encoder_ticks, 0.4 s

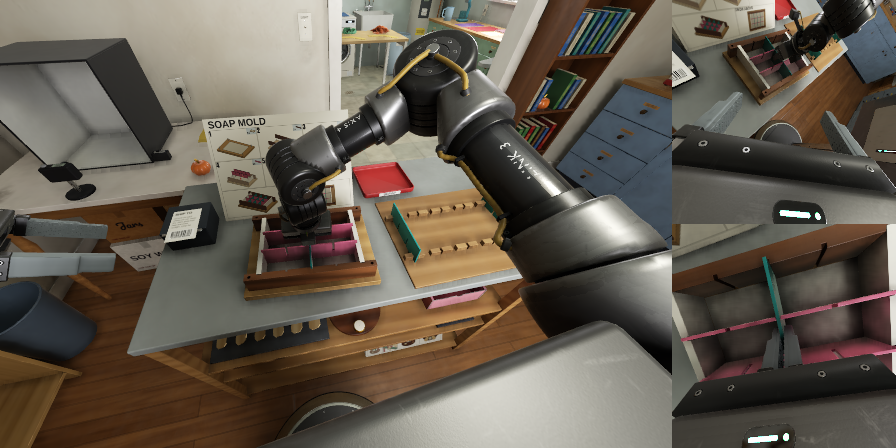R joints 106 3 -118 106 -67 -10 19, 531 -65 64, 33 -5 -94, -15 -99 0, 3. L joints 81 70 -40 138 -65 27 -54, 397 227 311, 23 -75 -63, -82 -50 29, 110. Torso joints 726. Base. Camera 126 -22 561, 65 -19 -74, -28 -96 0
3258,2086,711,3249,1287,1940,2267,3,2966,2843,1595,3614,1309,2358,1430,110,726,0,0,2048

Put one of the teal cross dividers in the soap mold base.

3258,2086,711,3249,1286,1939,2268,22,2965,2844,1595,3614,1310,2358,1430,110,726,0,0,2048
